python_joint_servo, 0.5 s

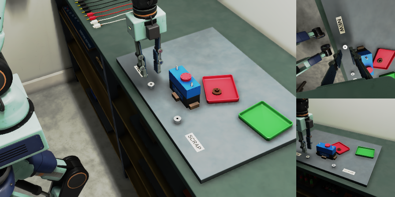R joints -3 18 -5 115 2 47 89, 453 -15 94, 0 -1 -100, 100 -5 0, 31. Torso joints 282. Base. Camera 78 -808 761, 31 68 -67, 88 -47 -7
arm.servo_j([-0.046, 0.318, -0.092, 2.008, 0.032, 0.815, 1.558])
arm.gripper.move(0.031)
torso.move(0.282)
base.move(0.000, 0.000, 0.000)

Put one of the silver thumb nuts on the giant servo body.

arm.servo_j([-0.046, 0.371, -0.088, 2.039, 0.046, 0.733, 1.552])
